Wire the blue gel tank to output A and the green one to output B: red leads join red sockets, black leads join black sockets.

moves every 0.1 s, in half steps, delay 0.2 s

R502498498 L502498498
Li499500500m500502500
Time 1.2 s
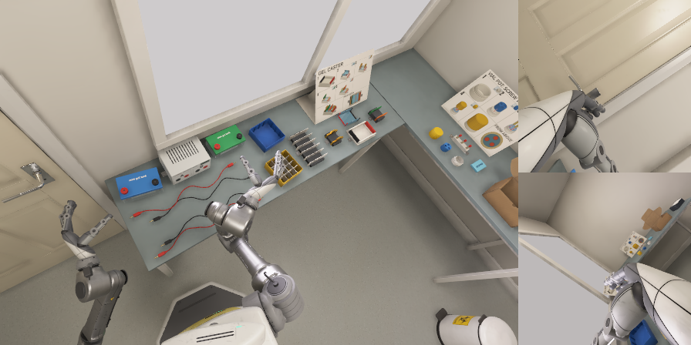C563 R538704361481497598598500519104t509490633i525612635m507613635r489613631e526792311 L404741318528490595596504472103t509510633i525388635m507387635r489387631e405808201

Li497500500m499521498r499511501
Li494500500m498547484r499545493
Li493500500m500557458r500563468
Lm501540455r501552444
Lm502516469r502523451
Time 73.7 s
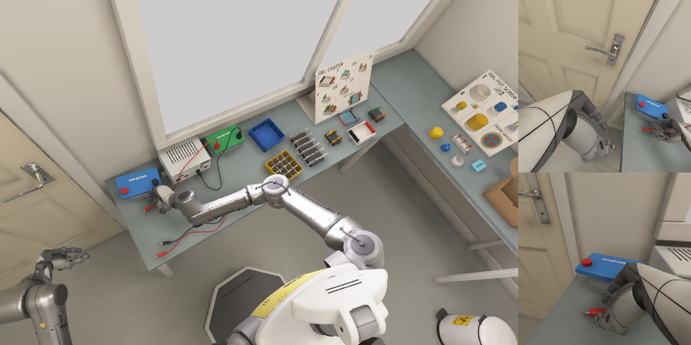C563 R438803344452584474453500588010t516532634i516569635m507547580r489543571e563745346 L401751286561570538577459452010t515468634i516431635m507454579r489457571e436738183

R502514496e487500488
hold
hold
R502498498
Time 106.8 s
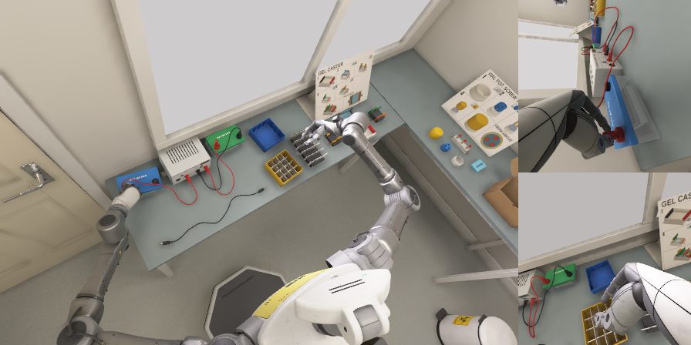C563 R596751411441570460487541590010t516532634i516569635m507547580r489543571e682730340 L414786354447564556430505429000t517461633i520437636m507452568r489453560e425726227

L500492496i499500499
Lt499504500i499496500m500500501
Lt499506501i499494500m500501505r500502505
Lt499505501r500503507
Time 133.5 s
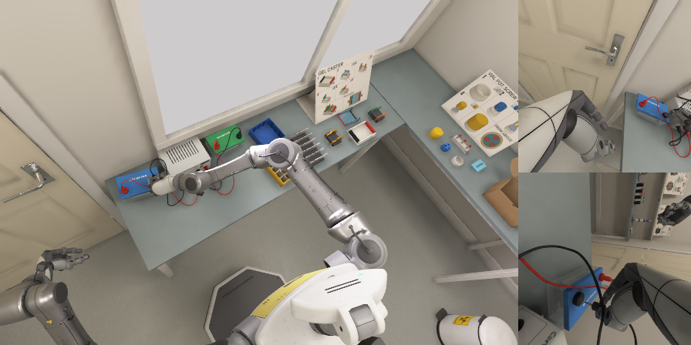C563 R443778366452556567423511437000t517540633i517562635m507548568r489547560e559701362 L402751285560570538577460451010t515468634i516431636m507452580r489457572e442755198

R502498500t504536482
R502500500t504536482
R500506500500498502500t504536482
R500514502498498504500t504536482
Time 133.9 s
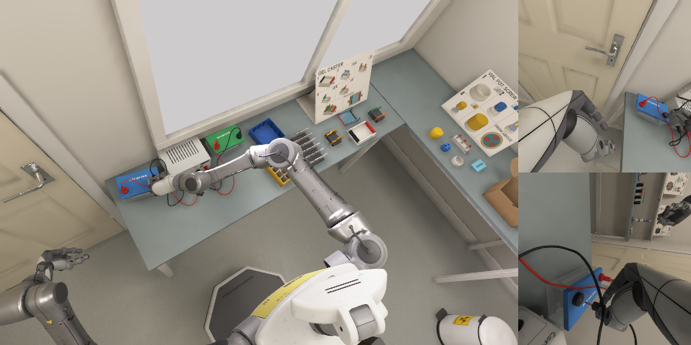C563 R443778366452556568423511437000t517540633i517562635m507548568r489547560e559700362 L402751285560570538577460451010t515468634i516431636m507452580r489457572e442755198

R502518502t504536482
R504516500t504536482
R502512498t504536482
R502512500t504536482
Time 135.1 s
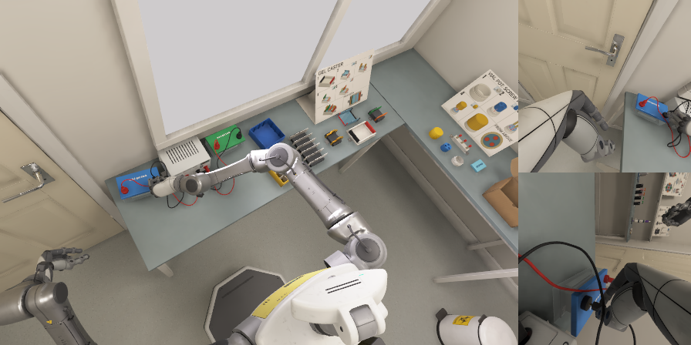C563 R442784366451556566424509436000t517540633i517562635m507548568r489547560e560709362 L402751285560570538577460451010t515468634i516431636m507452580r489457572e442755198

R502512500t505541477
R502514500t505541477 L502498500
R502516500t505541477
R502516500t505541477
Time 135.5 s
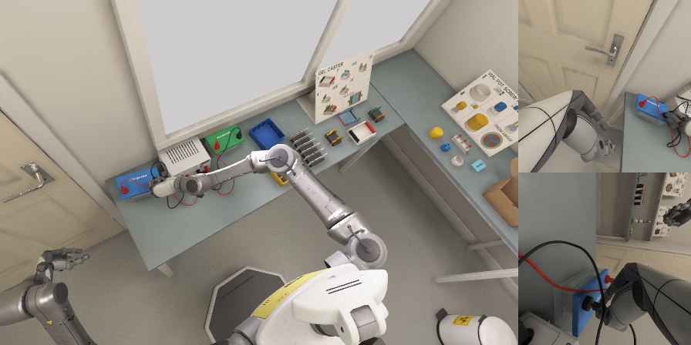C563 R442785366450556567424509436000t517540633i517562635m507548568r489547560e560710362 L402751285560570538577460451010t515468634i516431636m507452580r489457572e442755198

R502512500t505541477
R504510500t505541477
R504512498t505541477
Rt505540477
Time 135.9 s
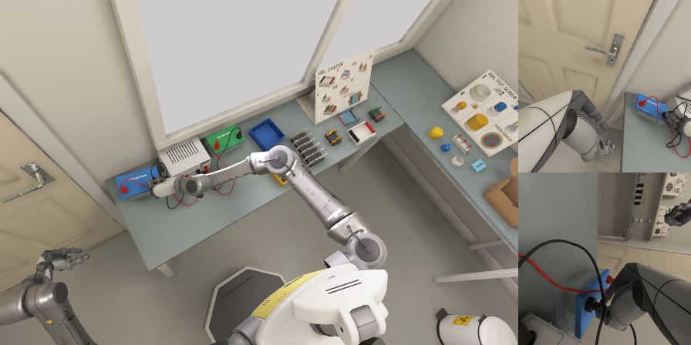C563 R442786366450556567424509436000t517541633i517563635m507548568r489547560e560712361 L402751285560570538577460451010t515468634i516431636m507452580r489457572e442755198

R506514497t505540477
R506516497t505540477
Rt505540477
Rt505540477
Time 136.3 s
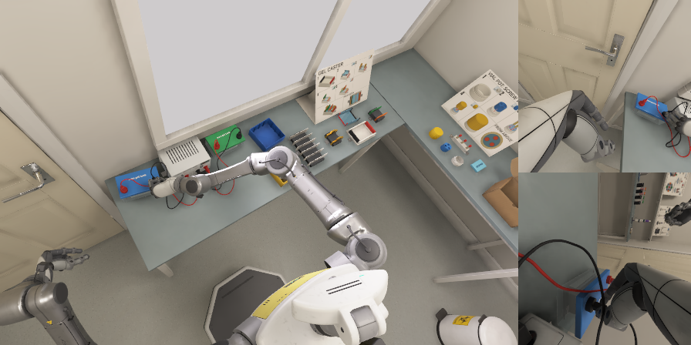C563 R442786366450555567424508436000t517541633i517563635m507548568r489547560e561713361 L402751285560570538577460451010t515468634i516431636m507452580r489457572e442755198

Rt505540477
Rt505540477
Rt505540477
R506506497t504534482i508463480m500500501r500499501
R506494497t501516494i503482492m500497504r500498505
R504490496t499496500i500501499m499499507r500497509
R504488496t498491501i499506500r500499507
Rt498491501i499506500m500500504r500499506
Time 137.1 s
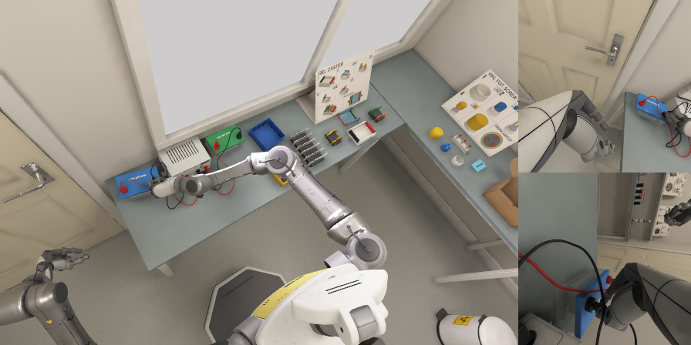C563 R442786366450556567424509436000t517541633i517563635m507547569r489546562e561712361 L402752285561570538577460451010t515468634i516431636m507452580r489457572e442755198

R506490499t499493501m500500502
Rt500498500i500501500m500500502
Rm500500502
Rt500501500m500500502
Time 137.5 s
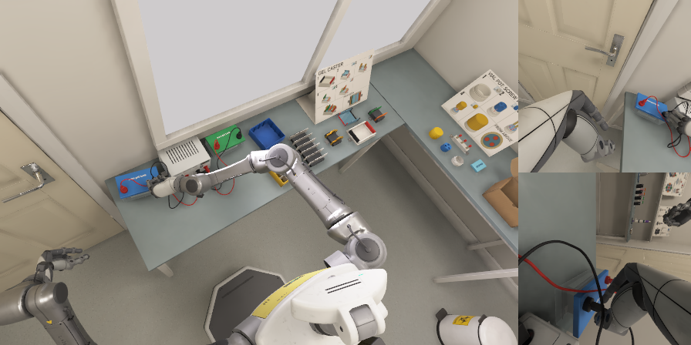C563 R442785366451556566424509436011t515531634i516570635m507546576r489544571e561710362 L402751285560570538577460451010t515468634i516431636m507452580r489457572e442755198

Rm500500502
R502496498m500500502
R509488489m500501502
R519480478
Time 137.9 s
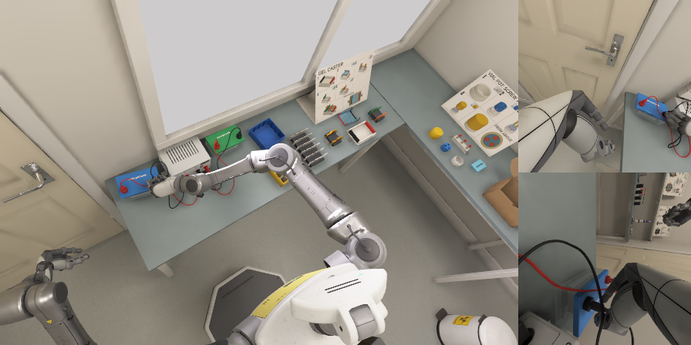C563 R442785366451556566424509436010t515532634i517570635m507546578r489544571e561710362 L402751285560570538577460451010t515468634i516431636m507452580r489457572e442755198

R530468463
R538456448e497436508
R546446435e495422506
R551440425e498420504
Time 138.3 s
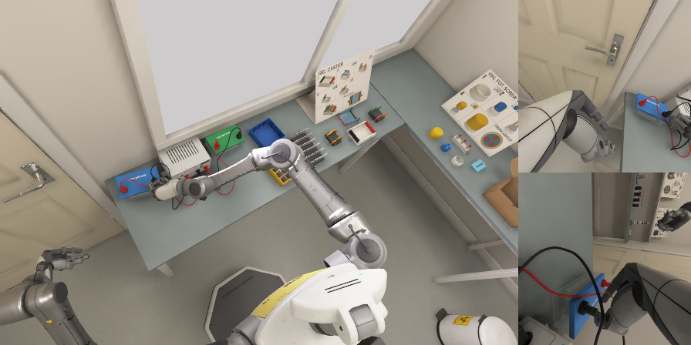C563 R446780360450556566424509436011t515532634i517570635m507547580r489544571e561704363 L402751285561570538577460451010t515468634i516431636m507452580r489457572e442755198

R556438420e500424500
R556436418e495424493
R554440420e491432489
R549442427e493440489
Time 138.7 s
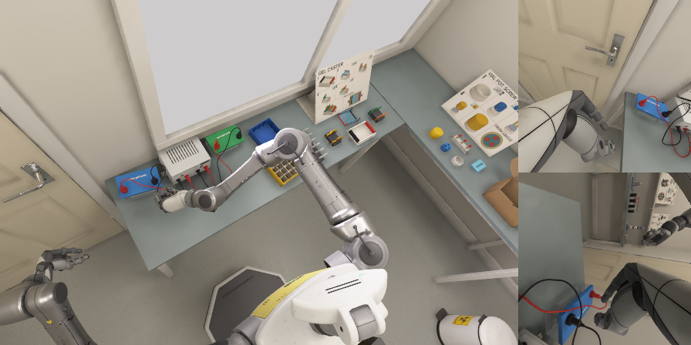C563 R457768345450556566424509436011t515532634i517570635m507547580r489544571e562688365 L402752285561570538577460451010t516468634i516431636m507452580r489457572e442755198

R541456442e491456487
R529466457
R517480474
R509492489
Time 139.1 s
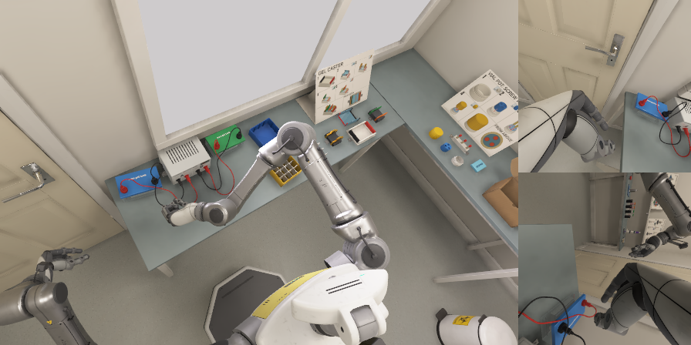C563 R466757331450556566424509436011t515532634i517570635m507547580r489544571e561675363 L402751285561570538577460451010t515468634i516431636m507452580r489457572e442755198

hold
hold
hold
hold
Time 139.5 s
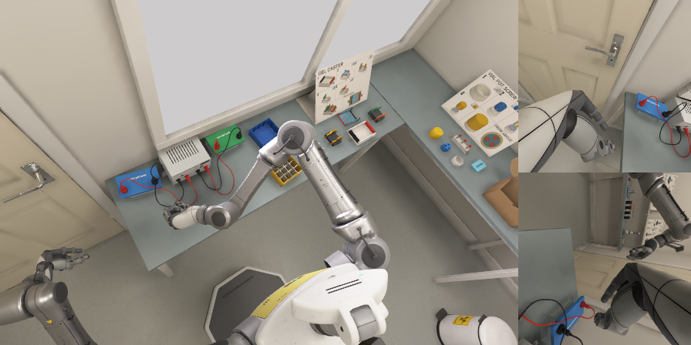C563 R467756329451556566424509436011t515532634i517570635m507547580r489544571e561672362 L402751285560570538577460451010t515468634i516431636m507452580r489457572e442755198

hold
hold
hold
hold
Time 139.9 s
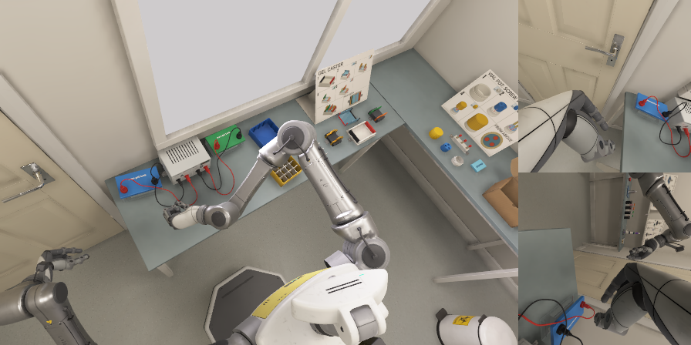C563 R467756329451556566424509436011t515532634i517570635m507547580r489544571e561672362 L402751285560570538577460451010t515468634i516431636m507452580r489457572e442755198

hold
hold
hold
hold
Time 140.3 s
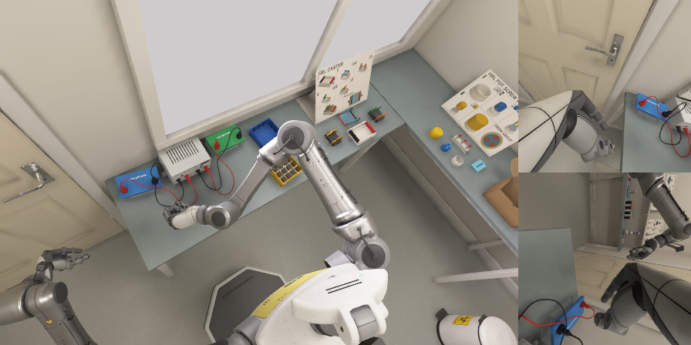C563 R467756329451556566424509436011t515532634i517570635m507547580r489544571e561672362 L402751285560570538577460451010t515468634i516431636m507452580r489457572e442755198

done
